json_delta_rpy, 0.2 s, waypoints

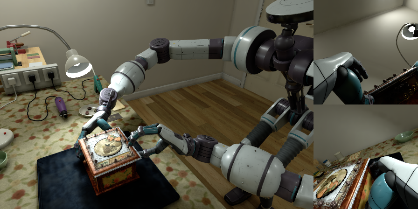R 941 -160 58, -3 86 -51, 100 1 -5, 119, tips 22 -22 147, 30 137 149, 6 135 151. L 855 -9 143, 89 -28 -35, -33 11 -94, 50, tips 22 -23 153, 30 -93 154, 6 -94 154. Camera 1104 535 651, -45 -75 -49, -86 50 2

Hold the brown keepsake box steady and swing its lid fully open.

{"right": {"position": {"x": 0.2, "y": 0.1, "z": 0.6}, "rotation": {"roll": 0.0, "pitch": 0.2, "yaw": -0.1}, "thumb": {"thumb_x": -0.6, "thumb_y": 5.6, "thumb_z": 0.5}, "index": {"index_x": -0.6, "index_y": -8.1, "index_z": 2.8}, "middle": {"middle_x": -0.2, "middle_y": -1.7, "middle_z": 0.6}}, "left": {"position": {"x": 28.1, "y": -4.5, "z": 53.8}, "rotation": {"roll": 2.3, "pitch": 7.4, "yaw": 3.0}, "thumb": {"thumb_x": -0.8, "thumb_y": -0.4, "thumb_z": -0.3}, "index": {"index_x": 0.0, "index_y": -0.7, "index_z": 0.5}, "middle": {"middle_x": 0.0, "middle_y": 0.6, "middle_z": 0.3}}}
